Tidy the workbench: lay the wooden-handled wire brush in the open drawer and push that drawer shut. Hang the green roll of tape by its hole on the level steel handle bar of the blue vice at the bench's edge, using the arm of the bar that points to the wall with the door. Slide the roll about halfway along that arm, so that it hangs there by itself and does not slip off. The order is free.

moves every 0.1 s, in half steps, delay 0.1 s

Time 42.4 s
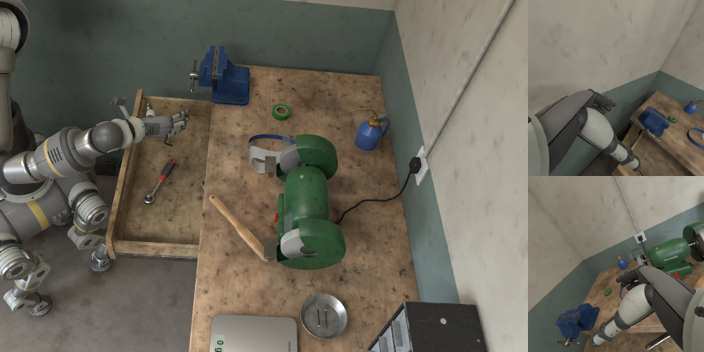C553 R455757496514536592599503484081t513490603i518589604m503590605r489590602l476588586e354775453 L386747612568558454449492415081t513510603i518411604m503411605r489410602l476412586e293781615

hold
E506496
E522485
E547469
E575451
E602433
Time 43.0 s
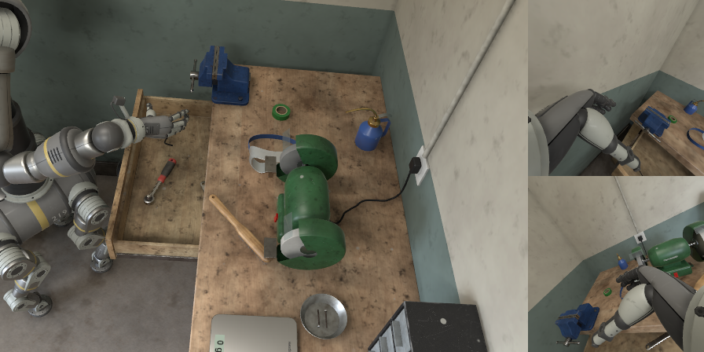C553 R455757496514535592599503484081t513490603i518589604m503590605r489590602l476588586e354775453 L386747612568558454449492415081t513510603i518411604m503411605r489410602l476412586e293781615

E626417
E645404
E660394
E670388
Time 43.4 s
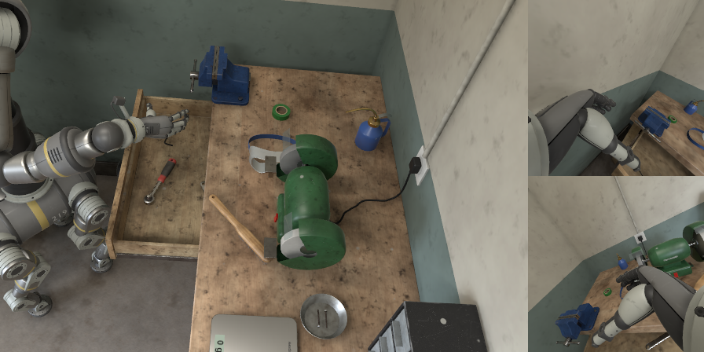C553 R455757496514535592599503484081t513490603i518589604m503590605r489590602l476588586e354775453 L386747612568558454449492415081t513510603i518411604m503411605r489410602l476412586e293781615

E673386
E671388
E662393
E648402
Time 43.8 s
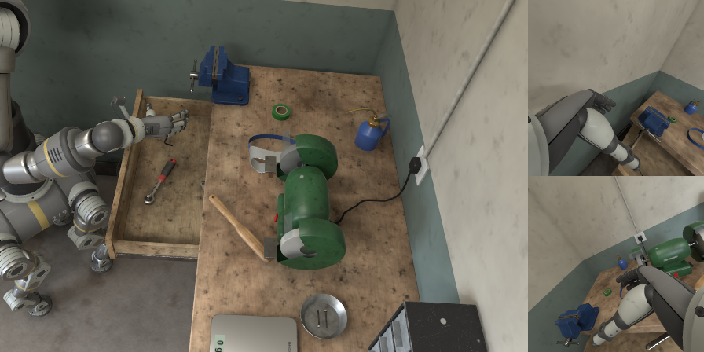C553 R455757496514535592599503484081t513490603i518589604m503590605r489590602l476588586e354775453 L386747612568558454449492415081t513510603i518411604m503411605r489410602l476412586e293781615

E629414
E606430
E579448
E549468
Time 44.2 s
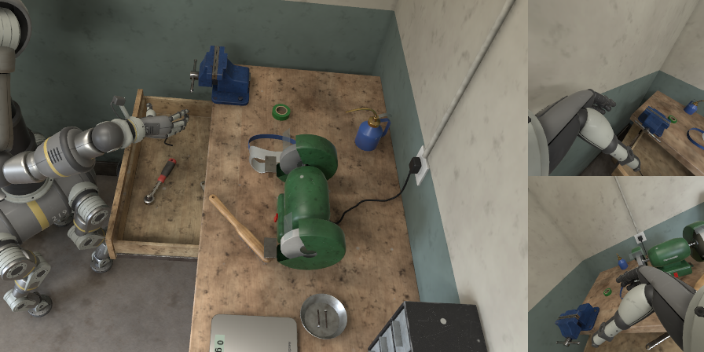C553 R455757496514535592599503484081t513490603i518589604m503590605r489590602l476588586e354775453 L386747612568558454449492415081t513510603i518411604m503411605r489410602l476412586e293781615

hold
hold
hold
hold
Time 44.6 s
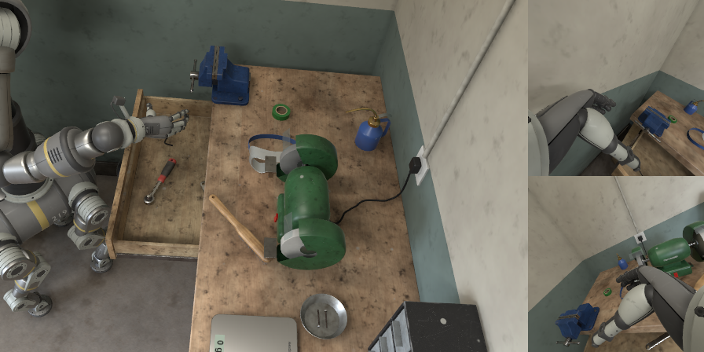C553 R455757496514535592599503484081t513490603i518589604m503590605r489590602l476588586e354775453 L386747612568558454449492415081t513510603i518411604m503411605r489410602l476412586e293781615

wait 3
E493505
E476516
E450533
E422551
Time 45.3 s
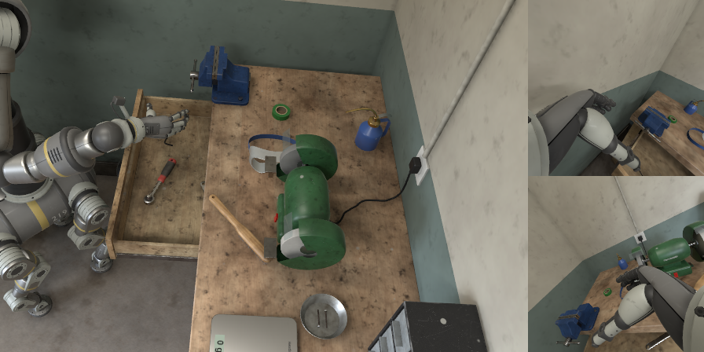C553 R455757496514535592599503484081t513490603i518589604m503590605r489590602l476588586e354775453 L386747612568558454449492415081t513510603i518411604m503411605r489410602l476412586e293781615

E395569
E371584
E352597
E338606
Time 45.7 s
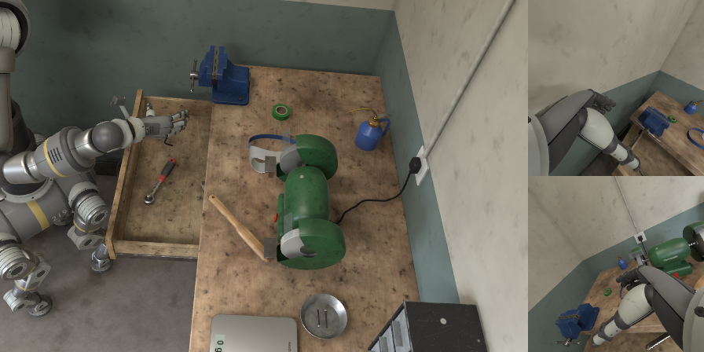C553 R455757496514535592599503484081t513490603i518589604m503590605r489590602l476588586e354775453 L386747612568558454449492415081t513510603i518411604m503411605r489410602l476412586e293781615

E330612
E327614
E331611
E341605
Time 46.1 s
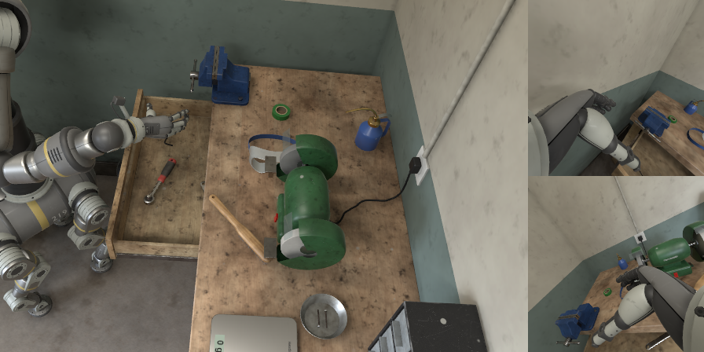C553 R455757496514535592599503484081t513490603i518589604m503590605r489590602l476588586e354775453 L386747612568558454449492415081t513510603i518411604m503411605r489410602l476412586e293781615

E356595
E377581
E401565
E429546
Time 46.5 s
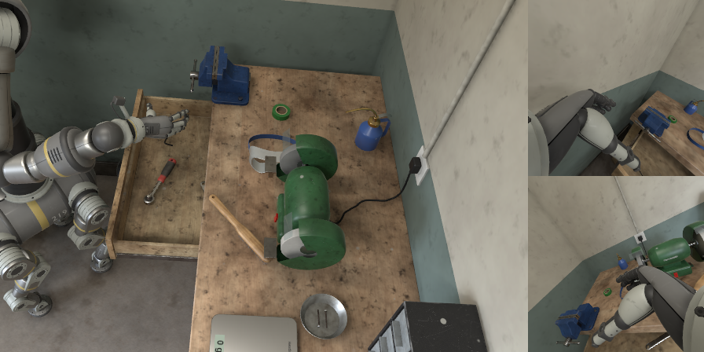C553 R455757496514535592599503484081t513490603i518589604m503590605r489590602l476588586e354775453 L386747612568558454449492415081t513510603i518411604m503411605r489410602l476412586e293781615

E459527
hold
hold
hold
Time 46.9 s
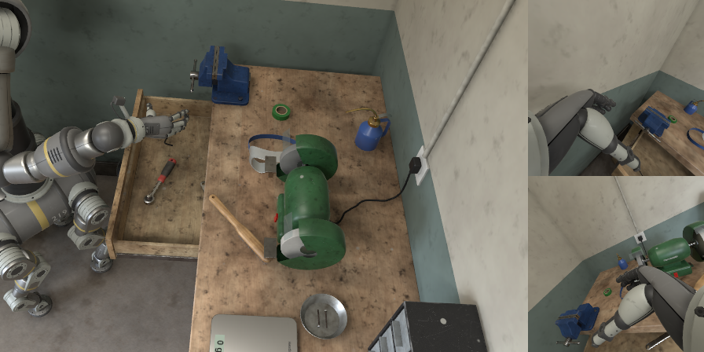C553 R455757496514535592599503484081t513490603i518589604m503590605r489590602l476588586e354775453 L386747612568558454449492415081t513510603i518411604m503411605r489410602l476412586e293781615

hold
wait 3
R500508500e500506500 L500508500e504510496
R500522500e500520500 L500522500e507526489
R500536500e500532500 L500536500e509542489
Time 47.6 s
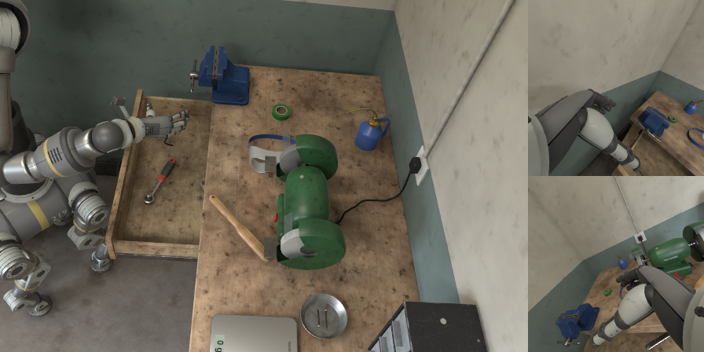C553 R455758496514536592599503484081t513490603i518589604m503590605r489590602l476588586e354776453 L386747612568558454449493415081t513510603i518411604m503411605r489410602l476412586e293782615

R502546500e498540500 L502548502e507552487
R502556502e496542504 L502558502e503556484
R500552502498500502500e496540504 L500552500498500502500e503554490
R500544500e498536504 L500544500e508548495
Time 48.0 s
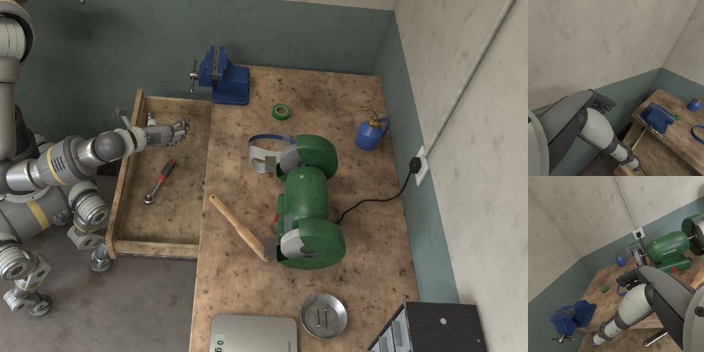C553 R455768496514536592599503484081t513490603i518589604m503590605r489590602l476588586e354784453 L386758612568558454449492415081t513510603i518411604m503411605r489410602l476412586e294793612

R500540500e498534504 L502542502e508546497
R500542500e498534504 L504552504498500502500e504548498
R500540502e498534504 L506560506496500504500e504548500
R500538502e498532504 L507562508494500504500e504548502
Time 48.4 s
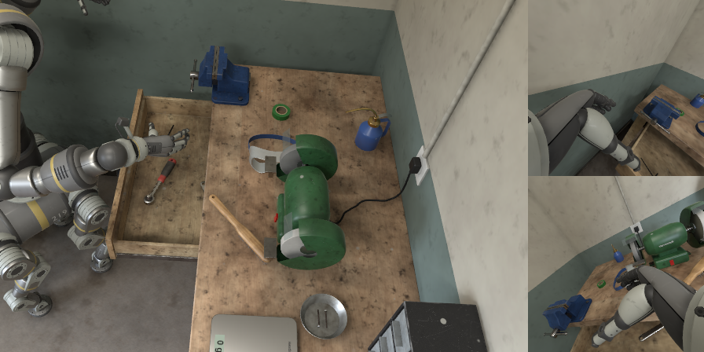C553 R455778496514536592599504484081t513490603i518589604m503590605r489590602l476588586e353792454 L387768612567558453449490415081t513510603i518411604m503411605r489410602l476412586e295803611

R500538500e498532506 L507570508492500507500e500550502
R500538498e497532508 L507572508492500507500e500550502
R500536500e497532510 L509572507492500507500e502550502
R500528500e499530508 L506558506494500506500e510548505
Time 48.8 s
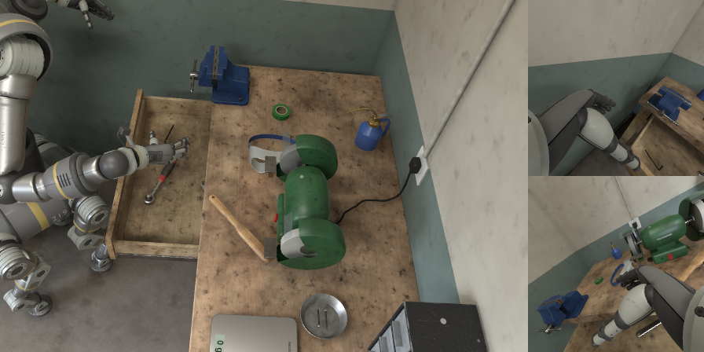C553 R455786496514536592599504484081t513490603i518589604m503590605r489590602l476588586e352799456 L388783614564559450449484415081t513510603i518411604m503411605r489410602l476412586e295814611

R498516500502500498500e498520506 L504536504e513534507
R498502498
hold
hold
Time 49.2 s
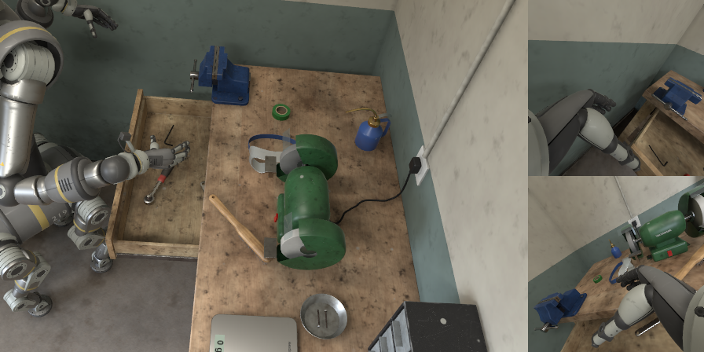C553 R455790496514536592599503484081t513490603i518589604m503590605r489590602l476588586e352803457 L389791615562559449450480416081t513510603i518411604m503411605r489410602l476412586e298822612

hold
hold
R506502496496498498500t500503501i500497501m500497500r500497500l500498501
R509500489490496497500t500506501i500494501m500493500r500493500l500495503
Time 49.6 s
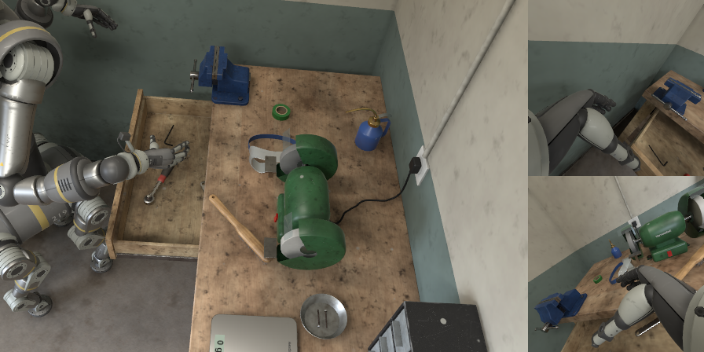C553 R455790496514536592599503484081t513490603i518589604m503590605r489590602l476588586e352803457 L389791614562559449450480416081t513510603i518411604m503411605r489410602l476412586e297821612

R517498483480494496500t500509501i500491501m500491500r500491500l500493504
R520496476473492492500t500511500i500490500m500490500r500490500l500493503
R524494474469490490500t500510500i500490500m500489500r500490500l501492503
R526496472467488491500t500512501i500495501m500496500r500494500l501496502
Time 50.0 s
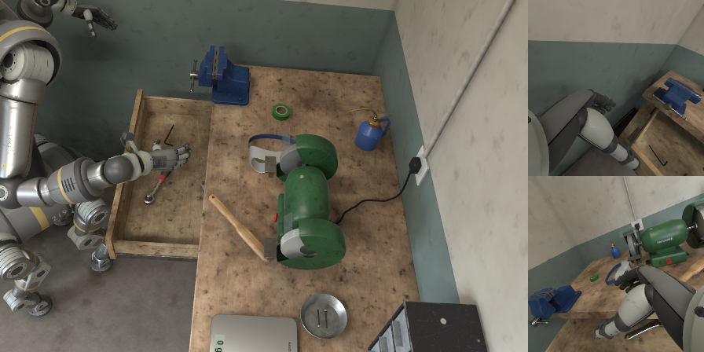C553 R458789492512547587599497488068t513499605i518579606m503580605r490580602l476581589e356800453 L389791614562559449450480416081t513510603i518411604m503411605r489410602l476412586e297821612

R526496472465488491500t500501500i500500499r500499500l500496501
R526494472465490491500t500501500i500499500m500498500r500499500l500498501
R526494472467490491500t501512499i500495500m500495500
R526496472467488491500t502531494i500486500m500491499r500498500
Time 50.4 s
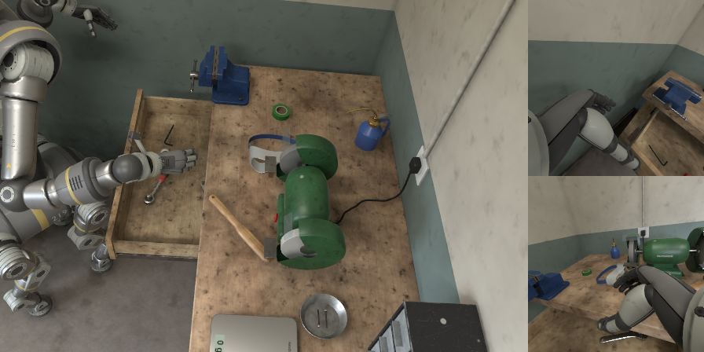C553 R463789486509567574599488498057t513506605i518574605m503575605r490575602l477575591e364793447 L389791614562559449450480416081t513510603i518411604m503411605r489410602l476412586e297821612

R526496472467488489500t500501500i500499500m500499500
R526496472465490489500t499487500i500504499m500502500
R524496472465490491500i500507500
R524496474467490491500
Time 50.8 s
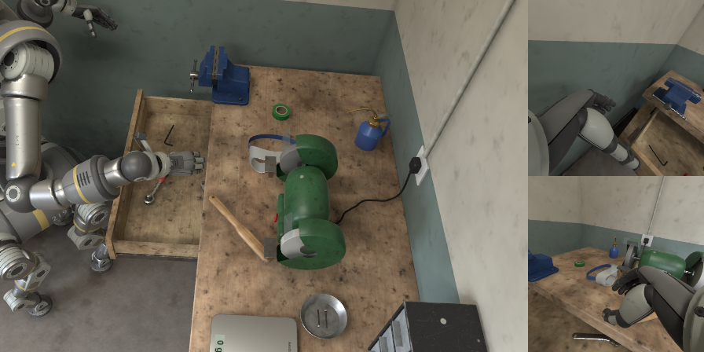C553 R469788479510583556598482511042t513516604i518570606m503571605r490573602l477575592e370787443 L389791614562559449450480416081t513510603i518411604m503411605r489410602l476412586e297821612

R526498474467490491500i500501500
R526498472465488489500
R524496472465488489500
R524496472467490491500
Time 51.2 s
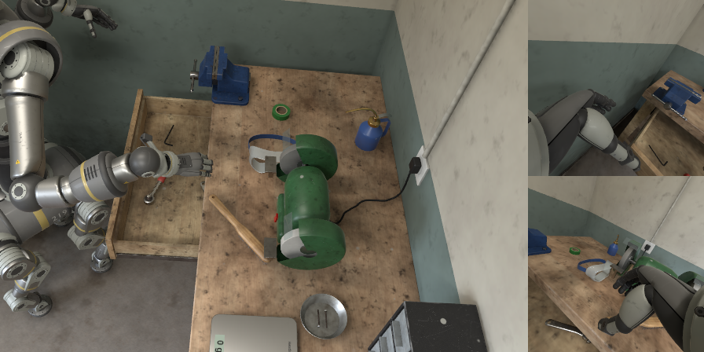C553 R475788472512593534595479524054t512506604i518572605m503572605r490573602l477575592e376781440 L389791614562559449450480416081t513510603i518411604m503411605r489410602l476412586e297821612

R524498474467490491500
R524498474465488491500
R524498474465488491500
R524498472467490491500
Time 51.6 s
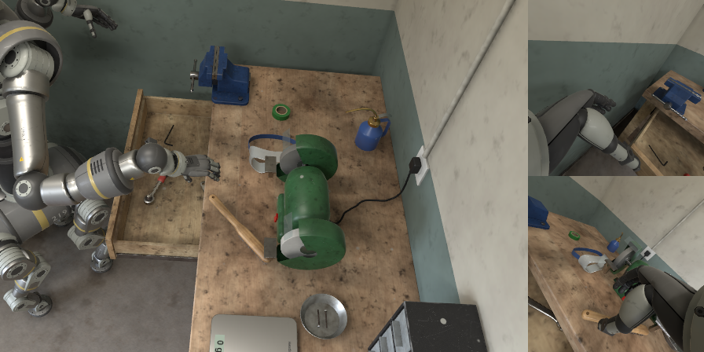C553 R480788466517598511591480537054t512506604i518573605m503572605r490573602l477575592e380776439 L389791614562559449450480416081t513510603i518411604m503411605r489410602l476412586e297821612

R524500472467490489500
R524500474467490489500
R524500474465488491500
R524500472465488491500
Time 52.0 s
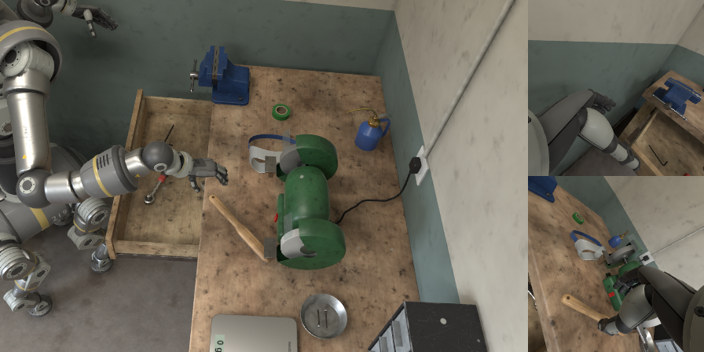C553 R485787460524597491586483547054t512506604i518573605m503572605r490573602l477575592e383772438 L389791614562559449450480416081t513510603i518411604m503411605r489410602l476412586e297821612

R524498472467490491500e508482495
R524500472467490491500e506484496
R526502474467488489500e512496501
R530508474467488489500e512508505
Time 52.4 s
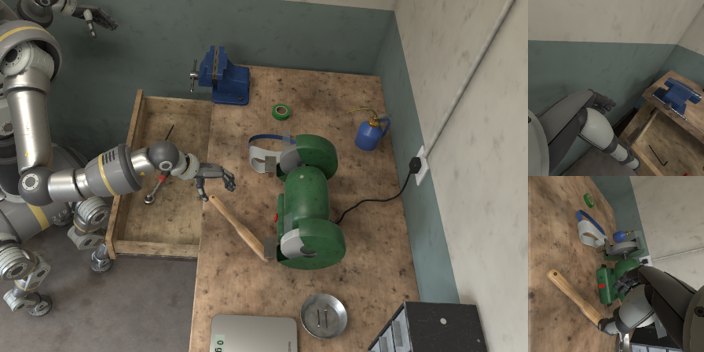C553 R491787452533588467580492559054t512506604i518573605m503572605r490573602l477575592e385769437 L389791614562559449450480416081t513510603i518411604m503411605r489410602l476412586e297821612

R540528475469490490500e521510510 L500500500e504502504
R552548478473492492500 Le500498500
R555562486484496495500
R550566494494498498500
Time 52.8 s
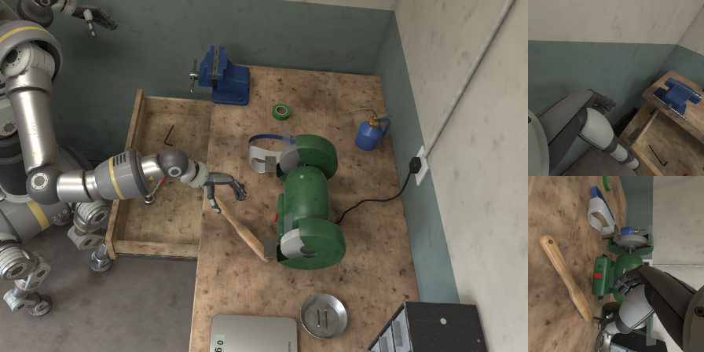C553 R500792446543576451575500566054t512506604i518573605m503572605r490573602l477575592e390770439 L389791615562559449450480416081t513510603i518411604m503411605r489410602l476412586e297821612

R538552501
R524534502
R510518499
hold
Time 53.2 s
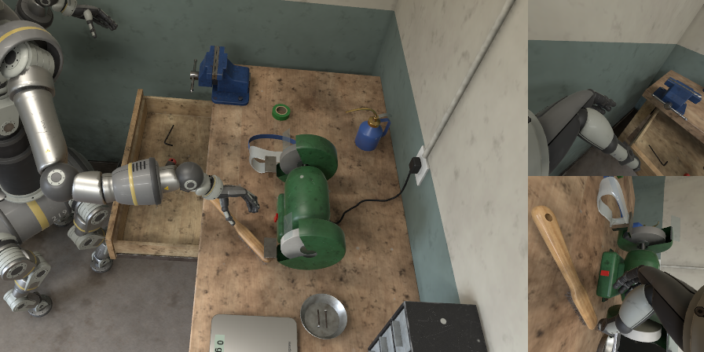C553 R509803445543574449574502567054t512506604i518573605m503572605r490573602l477575592e396770441 L389791614562559449450480416081t513510603i518411604m503411605r489410602l476412586e297821612

hold
hold
R504512496t500503500i500499500r500498500l500498500
R509528491t500510500i500496500m500498500
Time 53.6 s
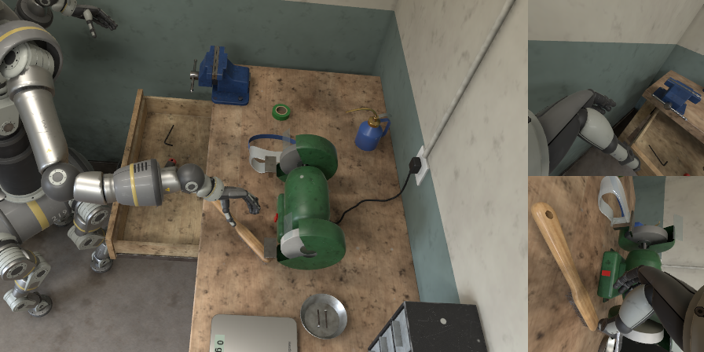C553 R509804445544574449574502567054t512506604i518573605m503572605r490573602l477575592e397770442 L389791614562559449450480416081t513510603i518411604m503411605r489410602l476412586e297821612

R515544485t500503500i500499500m500499500
R517554483t500501500i500499500m500499500r500499500
R513550485i500498500m500497500r500498500l500498500
R509542489i500498500r500498500
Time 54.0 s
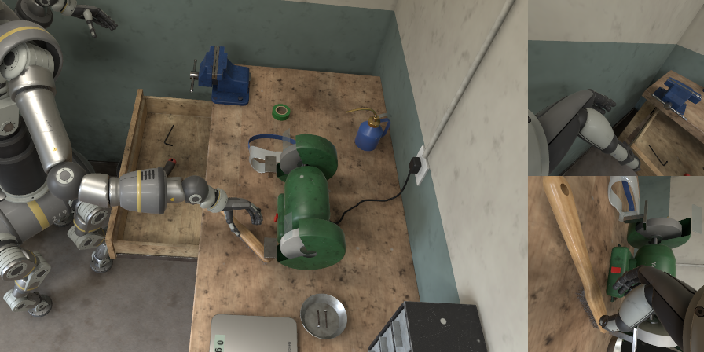C553 R512814442543574449575502567048t512511604i518571605m503571605r490571602l477573592e399770443 L389791614562559449450480416081t513510603i518411604m503411605r489410602l476412586e297821612

R506536494m500498500
R502530496500502500500
R502516498
hold
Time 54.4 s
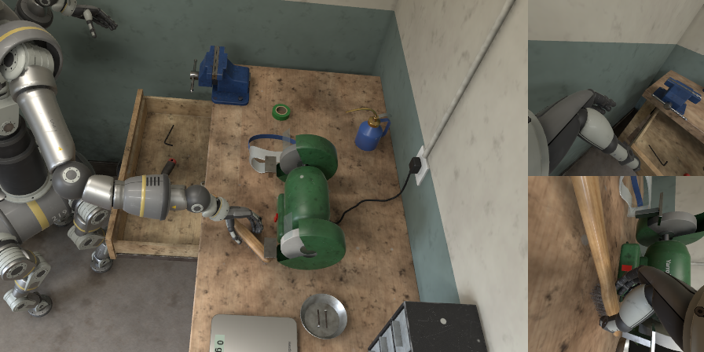C553 R513821441543574449575502566046t512510604i518569605m503569605r490569602l477571592e402772445 L389791614562559449450480416081t513510603i518411604m503411605r489410602l476412586e297821612

hold
Rt500502500i500498500m500498500r500498500l500499500
Rt500505500i500495500m500495500r500495500l500496500
Ri500495500r500495500l500496500
Rt500504500i500495500m500495500r500495500l500496500
Rt500504500i500495500m500495500r500495500l500496500
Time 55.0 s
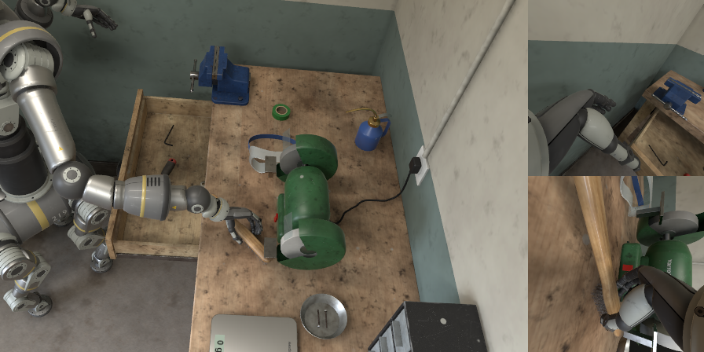C553 R513821441543574449575502566039t512514604i518565605m503565605r490565602l477567592e402772445 L389791614562559449450480416081t513510603i518411604m503411605r489410602l476412586e297821612

Ri500495500m500495500r500495500l500496500
Rt500503500i500495500m500495500r500495500l500496500
Rt500503500i500495500m500495500r500495500l500496500
Rt500504500i500495500m500495500r500495500l500495500
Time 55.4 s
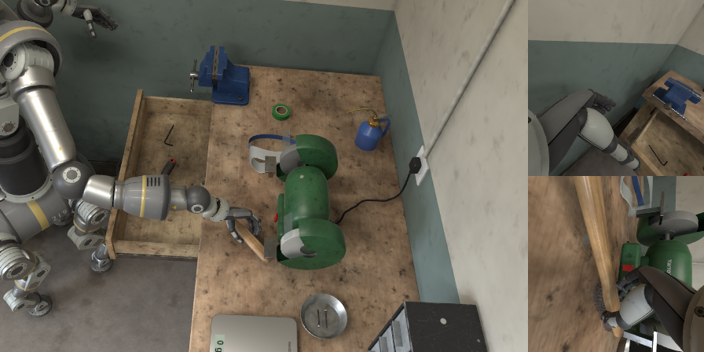C553 R513821441543574449575502566029t513517604i518559605m503559605r490560602l477562592e402772445 L389791614562559449450480416081t513510603i518411604m503411605r489410602l476412586e297821612

Ri500498499m500499499r500494500l500495500
Rt501516497i500493498m500497499r500496500l500494500
Rt502526492i499488496m500494498
R498500500t503529489i499485495m500492497
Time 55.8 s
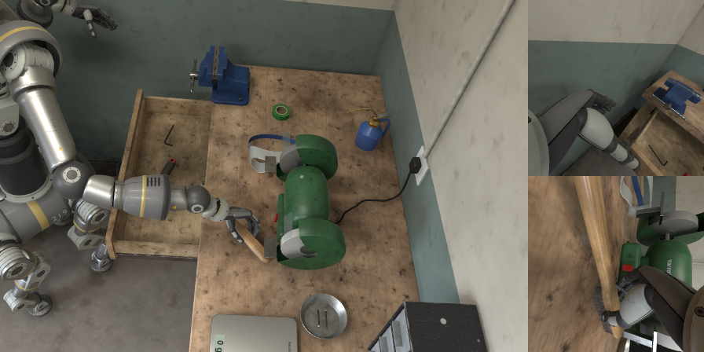C553 R513821441543574449575502566026t513519605i518557605m503558605r490553602l477556592e402772445 L389791614562559449450480416081t513510603i518411604m503411605r489410602l476412586e297821612

R488496501t503528489i499483494m500489496
R474494500m501488496r500498500l500498500
R458490501t502526490i500482494
R448486502
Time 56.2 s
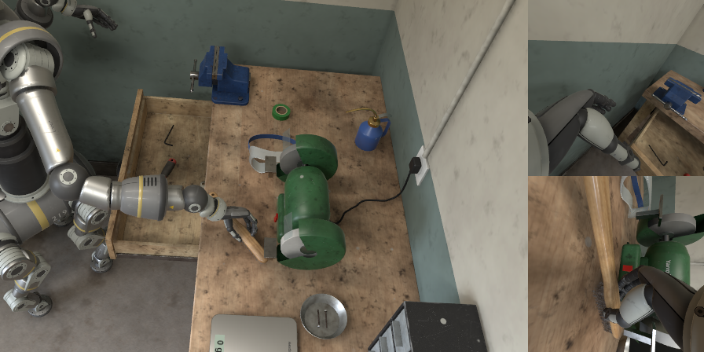C553 R511821441543574449575502566023t514522604i517557605m503558605r490552602l477553592e399773444 L389791614562559449450480416081t513510603i518411604m503411605r489410602l476412586e297821612

R442474501
R438460501
R438450501
R444448500
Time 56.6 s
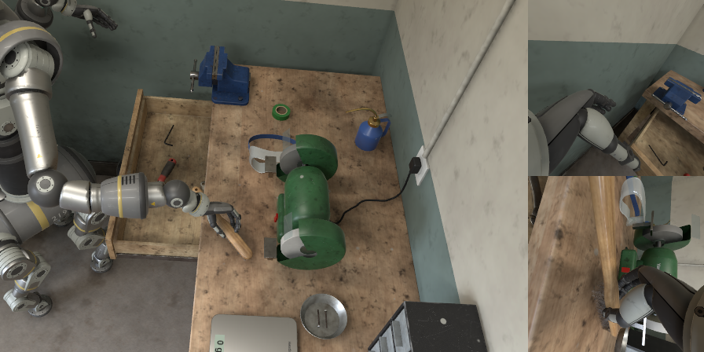C553 R498815441543574449575502566023t514522604i519556605m504558605r490551602l477552592e386775440 L389791614562559449450480416081t513510603i518411604m503411605r489410602l476412586e297821612

R458460499
R472474500
R488488501
hold
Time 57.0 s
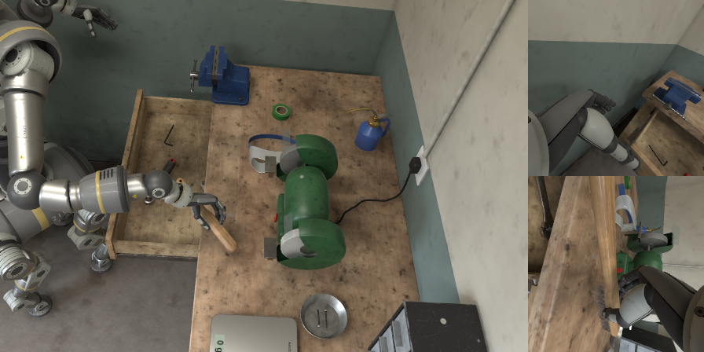C553 R489807441543574449575502566023t514522604i519556605m504558605r490551602l477552592e376774437 L389791614562559449450480416081t513510603i518411604m503411605r489410602l476412586e297821612

R500500500
hold
R498500502
R493500515500504500500
R484502531500510500500
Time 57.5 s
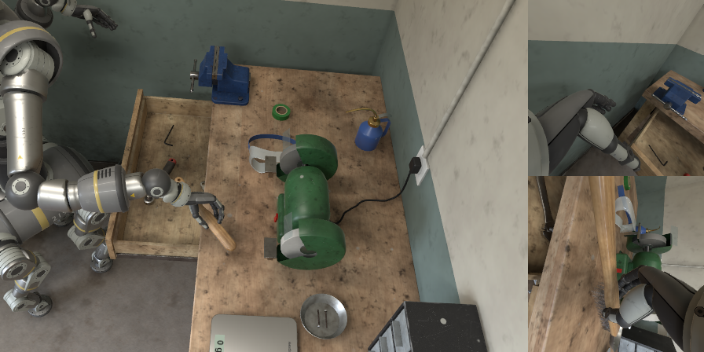C553 R488806442543574449575502566023t514522604i519556605m504558605r490551602l477552592e376774437 L389791614562559449450480416081t513510603i518411604m503411605r489410602l476412586e297821612

R474504552500518500500
R463508569500526500500
R458508584500532500500
R455508590500534500500
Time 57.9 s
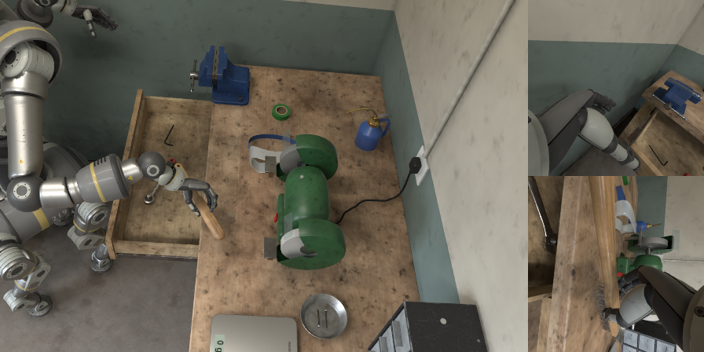C553 R481808454535574443585502553023t514522604i519556605m504558605r490551602l477552592e374781440 L389791614562559449450480416081t513510603i518411604m503411605r489410602l476412586e297821612

R453508592500534500500
R453516588500534500500t500527490i498484495e528536530
R458534582500532500500e531534532
R463554571500526500500e525536534
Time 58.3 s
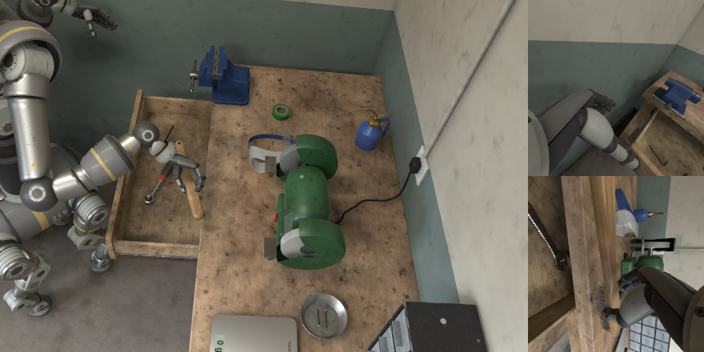C553 R471811473519574436595501531023t513522604i518556605m504558605r490551602l477552592e378791447 L389791614562559449450480416081t513510603i518411604m503411605r489410602l476412586e297821612

R474574550500518500500
R484592531500512502500
R493600515
R496602504500502500500
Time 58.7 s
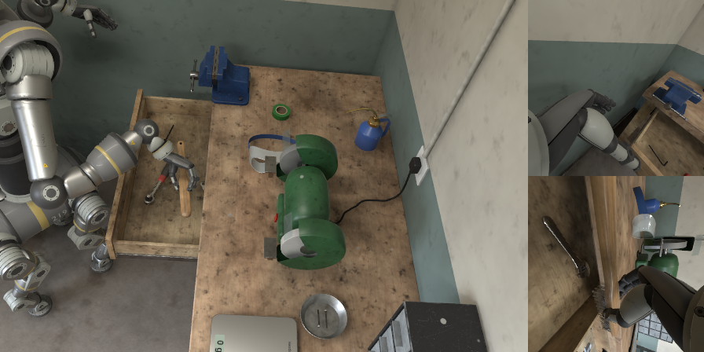C553 R466828483511574434598502518023t513522604i517556605m503558605r490551602l477552592e380799454 L389791614562559449450480416081t513510603i518411604m503411605r489410602l476412586e297821612

R498600500e483520517
R500594500
R500576500
R498560500
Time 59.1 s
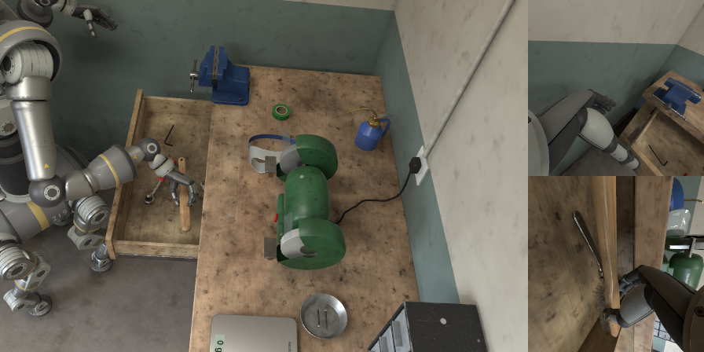C553 R465849483510574434598502518023t513522604i517556605m503558605r490551602l477552592e377804458 L389791614562559449450480416081t513510603i518411604m503411605r489410602l476412586e297821612

R500542500
R500532500
R500526500
R500522500
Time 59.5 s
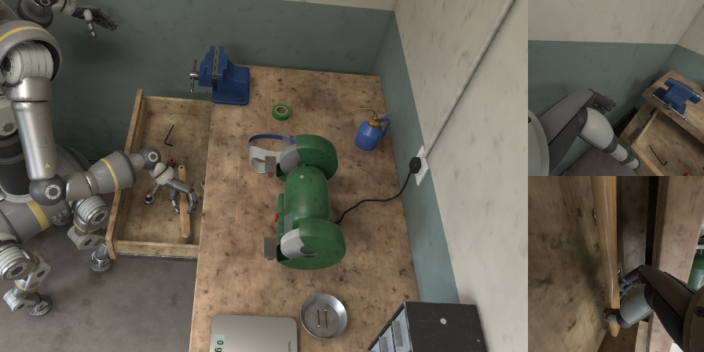C553 R465858483511574434598502518023t513522604i517556605m503558605r490551602l477552592e375807462 L389791614562559449450480416081t513510603i518411604m503411605r489410602l476412586e297821612

R500514500
hold
hold
hold
Rt500514496i500491498m500494498
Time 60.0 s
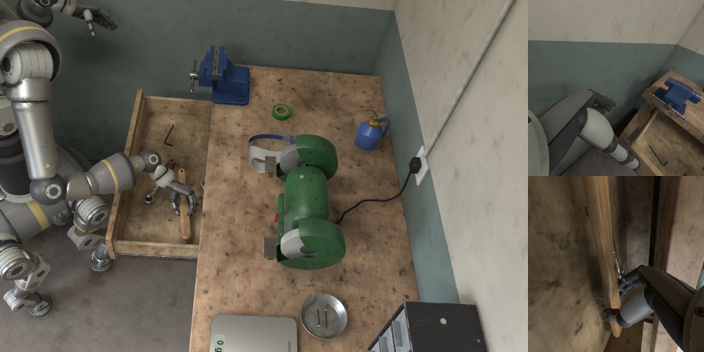C553 R465861483511574434598502518023t513522604i517556605m503558605r490551602l477552592e375808463 L389791614562559449450480416081t513510603i518411604m503411605r489410602l476412586e297821612

Rt501500500i500499500m500499500
Rt500499500i500501500m500501500r500501500l500501500
R500500500
Rt499501500i500501500m500501500r500502500l500502500
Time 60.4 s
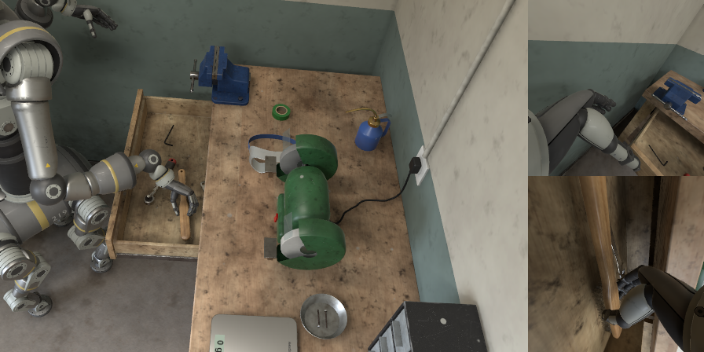C553 R465861483511574434598502518027t513519605i518558606m503559606r490551602l477553592e375808463 L389791614562559449450480416081t513510603i518411604m503411605r489410602l476412586e297821612

Rt499500500i500501500m500501500r500502500l500502500
Rt499496500i500505500m500505500r500506500l500506500
Rt500492499i500509499m500508499r500510500l500510500
Rt500493500i500509500m500507500r500511500l500512500
